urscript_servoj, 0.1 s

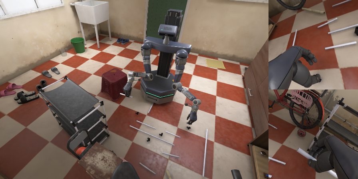R joints -36 36 48 96 -8 -73 -13, 599 -160 380, 22 16 -96, 98 -7 21, 7, tips 15 35 124, 23 58 125, 6 57 125, -10 43 56, -22 42 51. L joints 34 21 25 67 19 -66 -37, 432 495 151, -1 -20 -98, -92 -37 9, 34, tips 15 -22 124, 24 -71 126, 7 -71 125, -10 -40 66, -21 -39 59. Torso joints 26. Base. Camera 1480 359 1392, -66 -34 -67, -47 88 1
servoj([-0.6295, 0.6311, 0.8400, 1.6703, -0.1358, -1.2691, -0.2187]) # right
rq_move(236) # right
set_thumb([0.015, 0.035, 0.124]) # right
set_index([0.023, 0.058, 0.125]) # right
set_middle([0.006, 0.057, 0.125]) # right
set_ring([-0.010, 0.043, 0.056]) # right
set_little([-0.022, 0.042, 0.051]) # right
servoj([0.5903, 0.3710, 0.4346, 1.1721, 0.3251, -1.1544, -0.6537]) # left
rq_move(165) # left
set_thumb([0.015, -0.022, 0.124]) # left
set_index([0.024, -0.071, 0.126]) # left
set_middle([0.007, -0.071, 0.125]) # left
set_ring([-0.010, -0.040, 0.066]) # left
set_little([-0.021, -0.039, 0.059]) # left
set_torso([0.026])
set_base([0.000, 0.000, 0.0000])

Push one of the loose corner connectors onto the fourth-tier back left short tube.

servoj([-0.5908, 0.5889, 0.8064, 1.6582, -0.1531, -1.2018, -0.3090]) # right
rq_move(255) # right
set_thumb([0.016, 0.051, 0.119]) # right
set_index([0.022, 0.051, 0.123]) # right
set_middle([0.006, 0.048, 0.122]) # right
set_ring([-0.011, 0.043, 0.056]) # right
servoj([0.6219, 0.3469, 0.4349, 1.1043, 0.3222, -0.9529, -0.7807]) # left
